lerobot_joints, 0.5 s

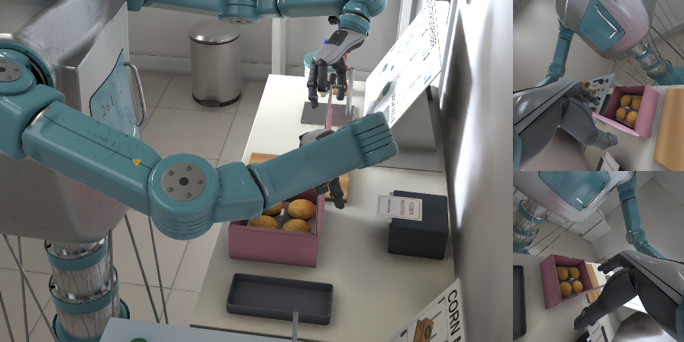R joints 75 21 -65 61 115 -88 -93, 498 -60 1064, 3 28 -96, -60 77 21, 96, tips 15 -12 123, 21 101 126, 5 106 125. L joints 68 33 -46 62 108 -105 -100, 498 208 1072, 4 -27 -96, 58 79 -20, 45, tips 15 -5 124, 15 -88 125, 6 -43 74. Torso joints 391. Base. Camera 518 -1046 1785, -11 81 -58, 99 13 0
{"right_j1.pos": 75.3, "right_j2.pos": 20.9, "right_j3.pos": -64.5, "right_j4.pos": 61.2, "right_j5.pos": 115.2, "right_j6.pos": -88.0, "right_j7.pos": -93.3, "right_grip.pos": 100, "right_thumb_x.pos": 14.7, "right_thumb_y.pos": -12.0, "right_thumb_z.pos": 123.0, "right_index_x.pos": 21.1, "right_index_y.pos": 101.4, "right_index_z.pos": 125.6, "right_middle_x.pos": 4.5, "right_middle_y.pos": 106.4, "right_middle_z.pos": 124.9, "left_j1.pos": 68.5, "left_j2.pos": 33.2, "left_j3.pos": -46.5, "left_j4.pos": 61.6, "left_j5.pos": 108.0, "left_j6.pos": -104.6, "left_j7.pos": -99.9, "left_grip.pos": 47, "left_thumb_x.pos": 15.0, "left_thumb_y.pos": -5.3, "left_thumb_z.pos": 124.4, "left_index_x.pos": 15.5, "left_index_y.pos": -87.6, "left_index_z.pos": 125.2, "left_middle_x.pos": 6.3, "left_middle_y.pos": -43.4, "left_middle_z.pos": 73.9, "t1.pos": 391.0, "forward.pos": 0.0, "left.pos": 0.0, "turn_left.pos": 0.0}

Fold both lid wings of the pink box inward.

{"right_j1.pos": 75.3, "right_j2.pos": 20.9, "right_j3.pos": -64.5, "right_j4.pos": 61.2, "right_j5.pos": 115.2, "right_j6.pos": -88.1, "right_j7.pos": -93.2, "right_grip.pos": 100, "right_thumb_x.pos": 14.8, "right_thumb_y.pos": -11.5, "right_thumb_z.pos": 123.0, "right_index_x.pos": 20.7, "right_index_y.pos": 105.7, "right_index_z.pos": 123.8, "right_middle_x.pos": 4.1, "right_middle_y.pos": 105.9, "right_middle_z.pos": 125.4, "left_j1.pos": 72.5, "left_j2.pos": 26.9, "left_j3.pos": -49.0, "left_j4.pos": 48.8, "left_j5.pos": 105.6, "left_j6.pos": -109.8, "left_j7.pos": -109.5, "left_grip.pos": 47, "left_thumb_x.pos": 15.0, "left_thumb_y.pos": -5.8, "left_thumb_z.pos": 124.4, "left_index_x.pos": 15.5, "left_index_y.pos": -87.8, "left_index_z.pos": 125.2, "left_middle_x.pos": 6.3, "left_middle_y.pos": -43.8, "left_middle_z.pos": 73.5, "t1.pos": 391.0, "forward.pos": 0.0, "left.pos": -0.1, "turn_left.pos": 0.0}
